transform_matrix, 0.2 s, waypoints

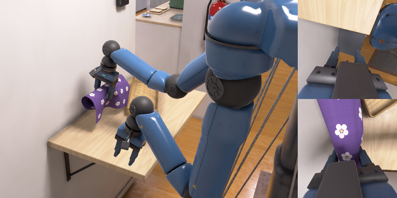R 675 -298 138, 21 -2 -98, -97 9 -21, 61. L 416 34 102, 28 -3 -96, -96 8 -28, 50. Base. Camera 28 864 828, 30 -83 -48, -93 -36 3
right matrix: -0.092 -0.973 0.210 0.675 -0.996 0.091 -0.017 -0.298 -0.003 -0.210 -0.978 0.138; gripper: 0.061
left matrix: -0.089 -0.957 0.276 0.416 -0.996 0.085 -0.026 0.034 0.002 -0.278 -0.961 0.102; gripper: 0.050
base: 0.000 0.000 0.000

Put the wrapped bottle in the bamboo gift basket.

right matrix: -0.093 -0.973 0.210 0.662 -0.996 0.091 -0.021 -0.345 0.001 -0.211 -0.978 0.141; gripper: 0.052
left matrix: -0.089 -0.957 0.277 0.415 -0.996 0.084 -0.026 0.034 0.002 -0.278 -0.960 0.103
